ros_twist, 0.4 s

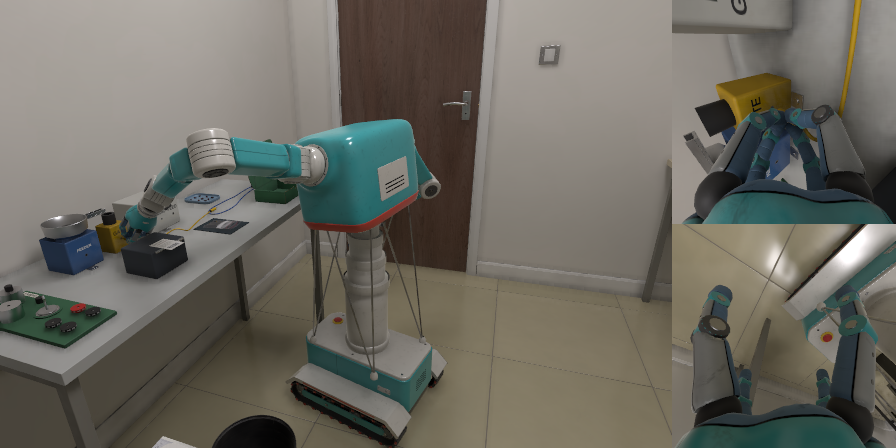R 177 -273 489, 0 0 -100, 0 100 0, 126, tips 0 -73 123, 72 0 123, 0 72 123, -72 0 123. L 452 591 812, 70 16 -69, -33 -79 -51, 1, tips 0 10 120, 3 0 121, 0 -5 122, -13 0 122. Base. Camera -729 1184 1277, 55 -75 -36, -82 -57 -4

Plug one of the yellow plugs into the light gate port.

right_twist: {linear: {x: 0.000, y: 0.000, z: 0.000}, angular: {x: 0.00, y: 0.00, z: 0.00}}
right_gripper: {position: 0.126}
right_thumb: {thumb_x: 0.000, thumb_y: 0.000, thumb_z: 0.000}
right_index: {index_x: 0.000, index_y: 0.000, index_z: 0.000}
right_middle: {middle_x: 0.000, middle_y: 0.000, middle_z: 0.000}
right_ring: {ring_x: 0.000, ring_y: 0.000, ring_z: 0.000}
left_twist: {linear: {x: 0.014, y: 0.004, z: 0.000}, angular: {x: 0.00, y: 0.00, z: 0.00}}
left_gripper: {position: 0.000}
left_thumb: {thumb_x: 0.000, thumb_y: 0.000, thumb_z: 0.000}
left_index: {index_x: 0.000, index_y: 0.000, index_z: 0.000}
left_middle: {middle_x: 0.000, middle_y: 0.000, middle_z: 0.000}
left_ring: {ring_x: 0.000, ring_y: 0.000, ring_z: 0.000}
cmd_vel: {linear: {x: 0.000, y: 0.000}, angular: {z: 0.000}}
